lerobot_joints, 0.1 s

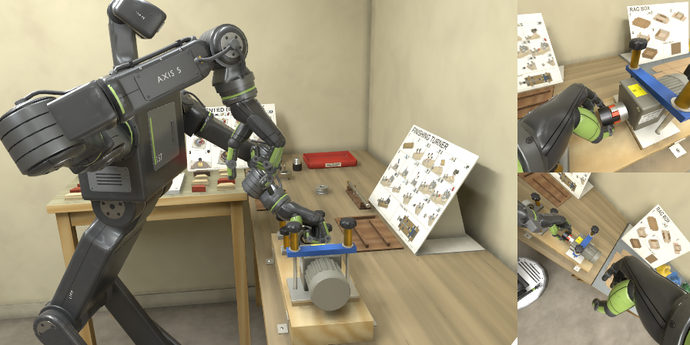R joints 127 68 -99 111 104 -93 27, 386 -301 1168, -33 -10 -94, 90 27 -34, 26, tips 15 18 124, 15 75 126, 7 44 74, -10 40 66, -22 39 60. L joints 53 17 -81 108 7 -76 113, 476 -84 909, 21 -52 -83, -97 -24 -9, 20, tips 15 -22 124, 15 -69 125, 7 -45 63, -10 -43 56, -22 -42 51. Torso joints 451. Base. Camera 568 -1030 1407, -21 93 -29, 98 21 -5
{"right_j1.pos": 126.6, "right_j2.pos": 68.1, "right_j3.pos": -98.7, "right_j4.pos": 110.9, "right_j5.pos": 104.0, "right_j6.pos": -93.5, "right_j7.pos": 27.0, "right_grip.pos": 27, "right_thumb_x.pos": 15.0, "right_thumb_y.pos": 18.4, "right_thumb_z.pos": 124.2, "right_index_x.pos": 14.8, "right_index_y.pos": 75.4, "right_index_z.pos": 125.8, "right_middle_x.pos": 6.6, "right_middle_y.pos": 43.9, "right_middle_z.pos": 73.9, "right_ring_x.pos": -9.8, "right_ring_y.pos": 40.0, "right_ring_z.pos": 65.8, "right_little_x.pos": -21.5, "right_little_y.pos": 38.8, "right_little_z.pos": 59.6, "left_j1.pos": 53.4, "left_j2.pos": 17.3, "left_j3.pos": -80.8, "left_j4.pos": 107.7, "left_j5.pos": 7.3, "left_j6.pos": -75.5, "left_j7.pos": 112.7, "left_grip.pos": 21, "left_thumb_x.pos": 15.1, "left_thumb_y.pos": -21.9, "left_thumb_z.pos": 124.3, "left_index_x.pos": 14.7, "left_index_y.pos": -69.4, "left_index_z.pos": 125.1, "left_middle_x.pos": 6.7, "left_middle_y.pos": -44.7, "left_middle_z.pos": 63.0, "left_ring_x.pos": -10.3, "left_ring_y.pos": -43.0, "left_ring_z.pos": 55.6, "left_little_x.pos": -21.9, "left_little_y.pos": -41.5, "left_little_z.pos": 50.9, "t1.pos": 450.6, "forward.pos": 0.0, "left.pos": 0.0, "turn_left.pos": 0.0}

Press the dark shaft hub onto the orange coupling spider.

{"right_j1.pos": 126.6, "right_j2.pos": 68.1, "right_j3.pos": -98.8, "right_j4.pos": 110.9, "right_j5.pos": 104.0, "right_j6.pos": -93.5, "right_j7.pos": 27.0, "right_grip.pos": 27, "right_thumb_x.pos": 15.2, "right_thumb_y.pos": 18.5, "right_thumb_z.pos": 124.2, "right_index_x.pos": 14.8, "right_index_y.pos": 75.2, "right_index_z.pos": 125.8, "right_middle_x.pos": 6.6, "right_middle_y.pos": 43.8, "right_middle_z.pos": 73.5, "right_ring_x.pos": -9.8, "right_ring_y.pos": 40.0, "right_ring_z.pos": 65.5, "right_little_x.pos": -21.4, "right_little_y.pos": 38.8, "right_little_z.pos": 59.6, "left_j1.pos": 53.5, "left_j2.pos": 17.3, "left_j3.pos": -80.9, "left_j4.pos": 107.6, "left_j5.pos": 7.6, "left_j6.pos": -75.1, "left_j7.pos": 112.4, "left_grip.pos": 5, "left_thumb_x.pos": 20.1, "left_thumb_y.pos": -62.9, "left_thumb_z.pos": 107.3, "left_index_x.pos": 21.7, "left_index_y.pos": -30.4, "left_index_z.pos": 107.1, "left_middle_x.pos": 6.7, "left_middle_y.pos": -44.2, "left_middle_z.pos": 63.1, "left_ring_x.pos": -10.5, "left_ring_y.pos": -43.3, "left_ring_z.pos": 55.4, "left_little_x.pos": -21.4, "left_little_y.pos": -41.5, "left_little_z.pos": 50.9, "t1.pos": 450.6, "forward.pos": 0.0, "left.pos": 0.0, "turn_left.pos": 0.0}
